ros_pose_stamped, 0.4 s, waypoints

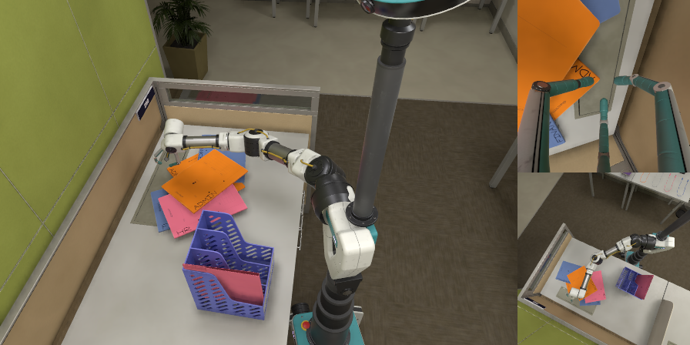R 641 -770 111, 31 -29 -90, 66 -61 43, 40, tips 0 -26 199, 23 13 199, -23 14 200. Base. Camera 330 601 1452, -7 -67 -74, -99 14 -4
pose: {position: {x: 0.6408, y: -0.7695, z: 0.1105}, orientation: {x: 0.894, y: 0.390, z: 0.087, w: 0.201}}
gripper: {position: 0.0400}
thumb: {thumb_x: 0.0000, thumb_y: -0.0261, thumb_z: 0.1995}
index: {index_x: 0.0229, index_y: 0.0132, index_z: 0.1994}
middle: {middle_x: -0.0229, middle_y: 0.0135, middle_z: 0.1996}
base: {forward: 0.0000, left: 0.0000, turn_left: 0.000}

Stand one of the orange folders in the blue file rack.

pose: {position: {x: 0.6418, y: -0.7688, z: 0.0483}, orientation: {x: 0.894, y: 0.392, z: 0.088, w: 0.198}}
gripper: {position: 0.0404}
index: {index_x: 0.0230, index_y: 0.0133, index_z: 0.1993}
middle: {middle_x: -0.0228, middle_y: 0.0135, middle_z: 0.1997}
base: {forward: 0.0000, left: 0.0001, turn_left: 0.000}
